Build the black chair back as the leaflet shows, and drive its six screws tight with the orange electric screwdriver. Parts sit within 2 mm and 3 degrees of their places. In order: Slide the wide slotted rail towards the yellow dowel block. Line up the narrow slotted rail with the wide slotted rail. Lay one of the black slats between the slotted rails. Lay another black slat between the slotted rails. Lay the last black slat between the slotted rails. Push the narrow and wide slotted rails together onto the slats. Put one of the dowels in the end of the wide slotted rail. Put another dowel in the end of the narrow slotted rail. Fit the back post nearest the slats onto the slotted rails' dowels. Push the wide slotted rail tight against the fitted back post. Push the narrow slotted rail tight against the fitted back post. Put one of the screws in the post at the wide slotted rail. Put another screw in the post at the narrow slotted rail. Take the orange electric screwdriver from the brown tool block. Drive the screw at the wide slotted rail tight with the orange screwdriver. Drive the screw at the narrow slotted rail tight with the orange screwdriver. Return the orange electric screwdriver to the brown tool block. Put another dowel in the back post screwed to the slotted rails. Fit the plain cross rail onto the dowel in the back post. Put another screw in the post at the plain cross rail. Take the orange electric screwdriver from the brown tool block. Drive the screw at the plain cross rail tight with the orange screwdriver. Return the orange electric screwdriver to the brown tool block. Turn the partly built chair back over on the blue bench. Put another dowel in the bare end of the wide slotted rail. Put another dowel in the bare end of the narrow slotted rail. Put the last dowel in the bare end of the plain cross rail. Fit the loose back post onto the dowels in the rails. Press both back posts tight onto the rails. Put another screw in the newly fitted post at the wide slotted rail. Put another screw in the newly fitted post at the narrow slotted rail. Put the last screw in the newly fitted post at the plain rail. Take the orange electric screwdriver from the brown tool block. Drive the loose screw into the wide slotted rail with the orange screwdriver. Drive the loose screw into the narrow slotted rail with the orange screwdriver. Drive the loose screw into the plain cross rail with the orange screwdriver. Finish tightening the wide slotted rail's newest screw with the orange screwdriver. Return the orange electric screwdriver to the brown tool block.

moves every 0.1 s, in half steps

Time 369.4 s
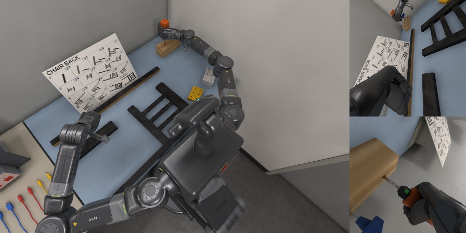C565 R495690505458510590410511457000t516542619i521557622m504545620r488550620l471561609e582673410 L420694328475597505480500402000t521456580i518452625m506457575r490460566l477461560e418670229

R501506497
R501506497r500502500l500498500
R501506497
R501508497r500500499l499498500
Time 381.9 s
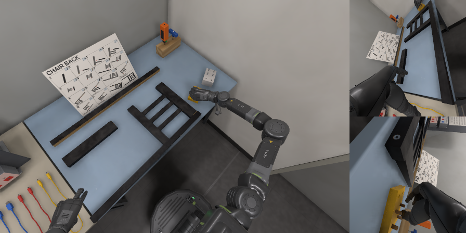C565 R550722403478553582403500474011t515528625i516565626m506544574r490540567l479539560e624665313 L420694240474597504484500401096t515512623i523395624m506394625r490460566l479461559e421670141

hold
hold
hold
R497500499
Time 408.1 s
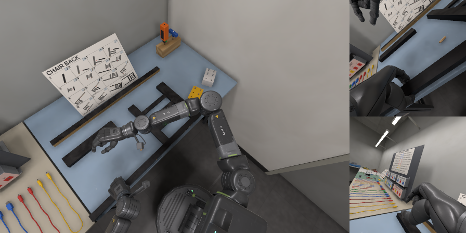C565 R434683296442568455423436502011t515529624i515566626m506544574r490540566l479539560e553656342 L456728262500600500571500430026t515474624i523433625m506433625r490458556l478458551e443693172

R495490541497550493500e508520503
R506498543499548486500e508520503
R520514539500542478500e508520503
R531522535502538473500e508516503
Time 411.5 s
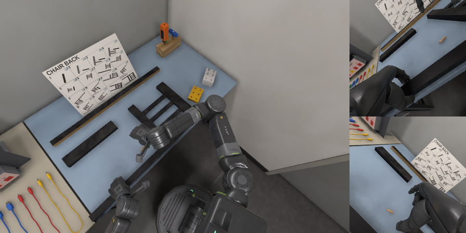C565 R474703313500600500416500554053t515502624i515596626m506544574r490540566l479539560e560667344 L456728262500600500571500430026t515474624i524433625m506433625r490457556l478458551e443693172

R501512497t500510488i500489492
R501512497t501511484i500488487
R501510497t501510487i501488483
R501510497t501512493i501490489
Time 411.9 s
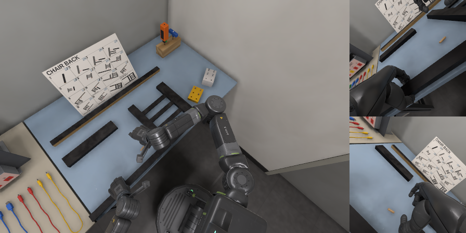C565 R474705313500600500416500554032t516515609i516580613m506544574r490540566l479539560e560669344 L456728262500600500571500430026t515474624i524433625m506433625r490457556l478458551e443693172

R501512497t500510498i501490495
R501512497t501511500i501490499
R501510497t500504500i500497500
R501510497t500498499i500498499m500500498r500500499l500500499
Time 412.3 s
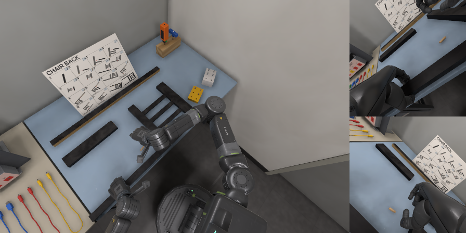C565 R474708313500600500416500554014t517527607i517569608m506544574r490540566l479539560e560670344 L456728262500600500571500430026t515474624i524433625m506433625r490457556l478458551e443693172

R501510497t500493500i501498500m500499500r500501500l501500500
R501510497t501500500i501495500m500500501r500500501l500500501
R501512497m500500501r500500501l500500501
R501512497i500497500
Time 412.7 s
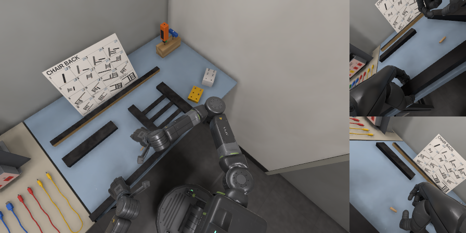C565 R474711313500600500416500554015t517525607i518566608m506543575r490540566l479539560e561671343 L456728262500600500571500430026t515474624i524433625m506433625r490457556l478458551e443693172

R499510498t500504500
R499510498t500500499l500500499
R501512497t500502499i501496499m500500498r500500498l500500498
R501512497t500502500i500499500m500501500r500500499l501500500
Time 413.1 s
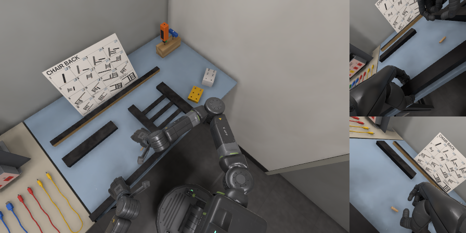C565 R474714313500600500416500554012t517527606i518564608m506544574r490540566l478539559e561672343 L456728262500600500571500430026t515474624i524433625m506433625r490457556l478458551e443693172

R502510499t500502500i500498499m500500499l501500500
R502510499i499502500m500500501r500500501
R501510497
R501510497
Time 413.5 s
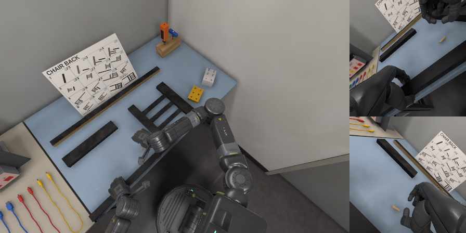C565 R474717313500600500416500554010t517529606i518564607m506544574r490540566l479539559e561674343 L456728262500600500571500430026t515474624i524433625m506433625r490457556l478458551e443693172

R501510497
R501512497
R499512498
R499510498
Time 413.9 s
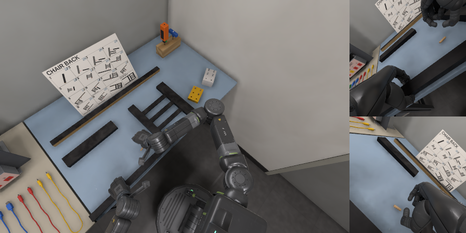C565 R474719313500600500416500554010t517529606i518565607m506544574r490540566l479539559e561675343 L456728262500600500571500430026t515474624i524433625m506433625r490457556l478458551e443693172

R501510497
R501510497
R502506499
hold
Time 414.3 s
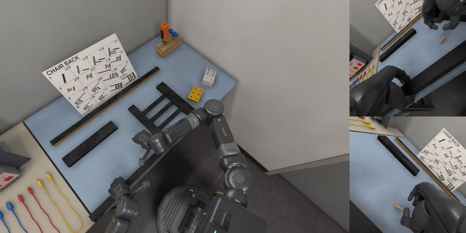C565 R474722313500600500416500554010t517529606i518565607m506544574r490540566l479539559e562676343 L456728262500600500571500430026t515474624i524433625m506433625r490457556l478458551e443693172

hold
hold
R501514497
R501532497e502508499
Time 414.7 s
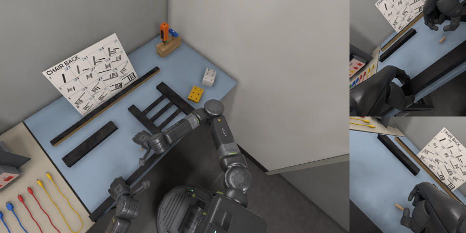C565 R474724313500600500416500554010t517529606i518565607m506544574r490540566l479539559e562677343 L456728262500600500571500430026t515474624i524433625m506433625r490457556l478458551e443693172

R501538497
R501534497
R501528497
R501520497
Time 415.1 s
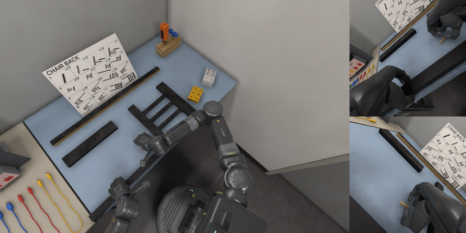C565 R474731313500600500416500554010t517529606i518565607m506544574r490540566l479539559e562679343 L456728262500600500571500430026t515474624i524433625m506433625r490457556l478458551e443693172

R501510497
hold
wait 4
R500496500
hold
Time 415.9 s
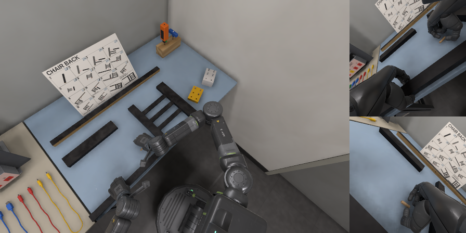C565 R474732313500600500416500554010t517529606i518565607m506544574r490540566l479539559e562680342 L456728262500600500571500430026t515474624i524433625m506433625r490457556l478458551e443693172

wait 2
R501498497
R501500497
hold
R501500497
R501500497
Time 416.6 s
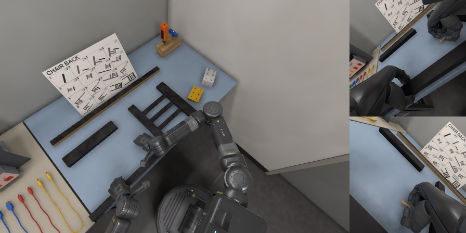C565 R474733313500600500416500554010t517529606i518565607m506544574r490540566l479539559e562680342 L456728262500600500571500430026t515474624i524433625m506433625r490457556l478458551e443693172

R501502497
Rt500505500i500496500
hold
Ri500496501
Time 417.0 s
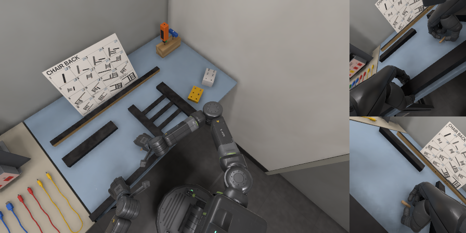C565 R474733313500600500416500554006t517532606i518562607m506544574r490540566l479539559e562680342 L456728262500600500571500430026t515474624i524433625m506433625r490457556l478458551e443693172

Ri500496500
Rt500501500i500496500
Rt500501500i500495500
Rt500502500
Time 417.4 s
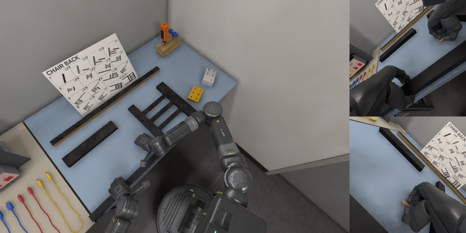C565 R474733313500600500416500554001t517535606i518558607m506544574r490540566l479539559e562680342 L456728262500600500571500430026t515474624i524433625m506433625r490457556l478458551e443693172

Rt500503500i500496500 Li498514496m500514494
Ri500496500
Rt500503500i500496500
Rt500500499i500499500
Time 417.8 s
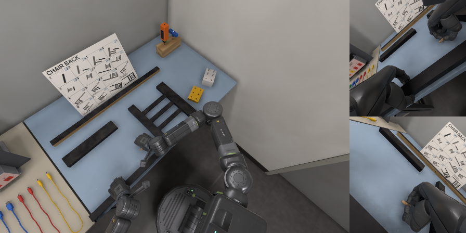C565 R474733313500600500416500554000t517536606i519555608m506544574r490540566l479539559e562680342 L456728262500600500571500430026t515474624i523433625m506433625r490457556l478458551e443693172

Rt501502498i501498498m500500498r500500498l500500498
Rt501503498i501497498m500500497r500500497
Rt501504498i501496498m500500497l501500497
Rm500500497r500500497
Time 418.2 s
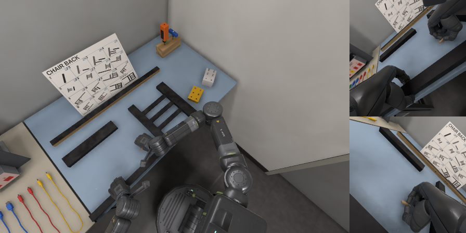C565 R474733313500600500416500554000t518537606i519555607m506544571r490540564l479539557e562680342 L456728262500600500571500430026t515474624i523433625m506433625r490457556l478458551e443693172

Rm500500497r500500497l501501497
Rm500500497
Rm500500497r500500497l500500498
Rm500500497l500500498
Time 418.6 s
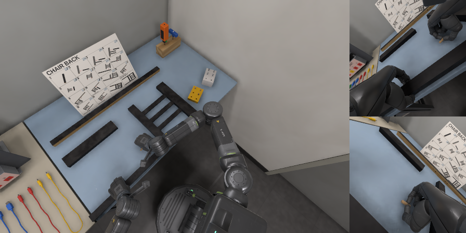C565 R474733313500600500416500554000t518537606i519555607m506544568r490540561l479540555e562680342 L456728262500600500571500430026t515474624i523433625m506433625r490457556l478458551e443693172

R502494499m500500497r500501497l500500498
R502488499
R499480498501498502500m500500497r500501498l500501498
R499478496
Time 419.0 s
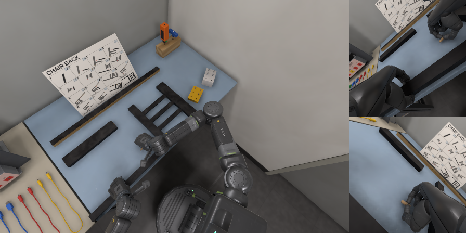C565 R474731313500600500415500553000t518537606i519555607m506544565r490541558l479540552e563680342 L456728262500600500571500430026t515475624i523433625m506433625r490457556l478458551e443693172

R500482496500490500500
R502488493500478500500m500501499r499501499l500501499
R501490491501470502500
R502492488501466502500
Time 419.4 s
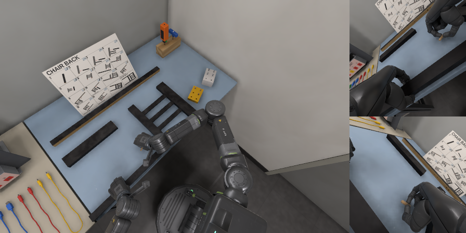C565 R474729312500600500409500542000t518537606i519555607m506545562r490541556l478541551e565678343 L456728262500600500571500430026t515475624i523433625m506433625r490457556l478458551e443693172

R502492488500464500500r500502499
R503494490500462500500
R501494491501462502500
R501494491501464502500
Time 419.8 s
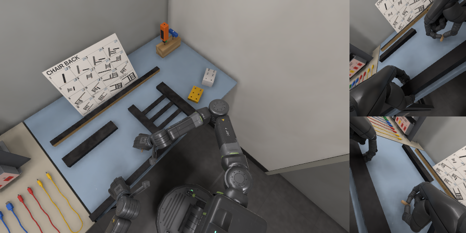C565 R474728310499600500401499516000t518537606i519555607m506545562r490543556l478542550e569676344 L456728262500600500571500430026t515475624i523433625m506433625r490457556l478458551e443693172

R502494488500464500500
R502494488502462499500
R502494488503462501500e503486503
R502494488501464502500
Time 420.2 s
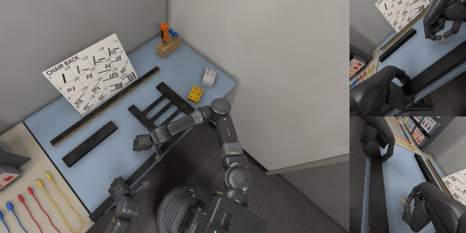C565 R474727308499600501401499488000t518537606i519555607m506545562r490543556l478542550e570674344 L456728262500600500571500430026t515475624i523433625m506433625r490457556l478458551e443693172

R502492488500464500500
R501492491500464500500
R500492489500464500500
R502494488500462500500
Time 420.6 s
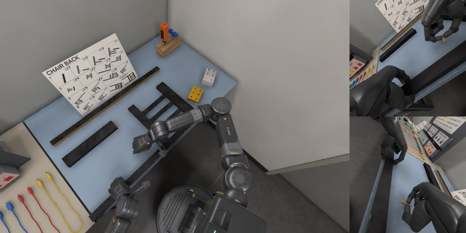C565 R475726307499600501407499463000t518537606i519555607m506545562r490543556l478542550e569673344 L456728262500600500571500430026t515475624i523433625m506433625r490457556l478458551e443693172

R502494488500462500500
R502496488500464500500
R502496488503466501500
R503494490503468501500
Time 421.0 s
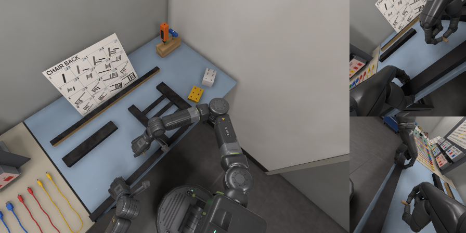C565 R475726305499600501418499442000t518537606i519555607m506545562r490543556l478542550e567674344 L456728262500600500571500430026t515475624i523433625m506433625r490457556l478458551e443693172

R502494493500476500500 Lt503472491i499514495
R500496494500484500500
R500498496500490500500
R502498495500492500500
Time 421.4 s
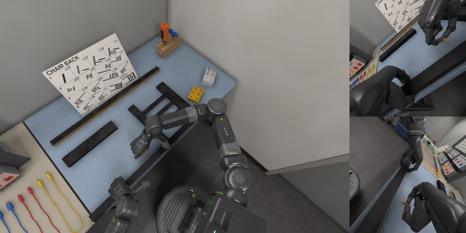C565 R475725304498600501429499430000t518537606i519555607m506545562r490543556l478542550e565675344 L456728262500600500571500430026t515475624i524433625m506434625r490457556l478458551e443693172

R503498497500494500500
hold
hold
R504508494
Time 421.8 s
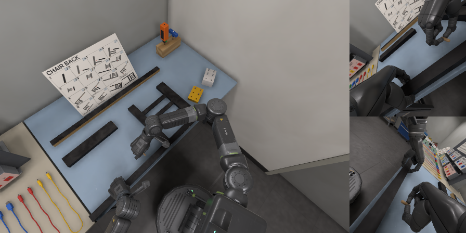C565 R475725303498600501431499428000t518537606i519555607m506545562r490543556l478542550e565675344 L456728262500600500571500430026t515475624i524433625m506434625r490457556l478458551e443693172

R508520488e502500499
R512526487
R511520489
R511514489
